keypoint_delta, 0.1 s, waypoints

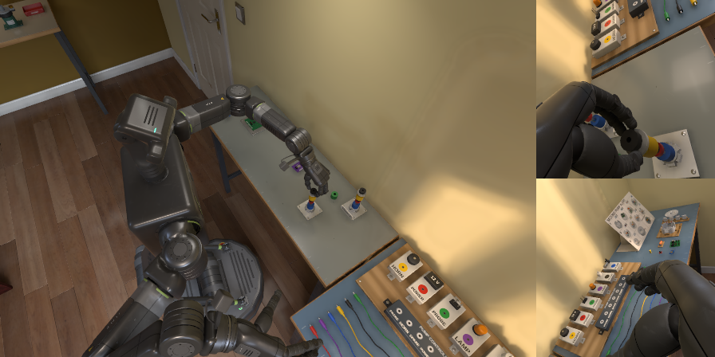R 51 641 95, 65 54 54, 62 4 -78, 96, tips 15 -12 123, 21 106 124, 4 106 125, -13 107 122, -28 104 102. L 167 957 594, 0 100 0, -76 0 65, 25, tips 15 -26 125, 24 -66 126, 7 -66 126, -10 -43 56, -22 -42 50. Base. Camera 1962, -1 83 56, 100 1 0

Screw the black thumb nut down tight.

R500500500500501499500500499 L501500499485499476515499523t500501500i500498500m500498500r500500501l501500500 B500500500
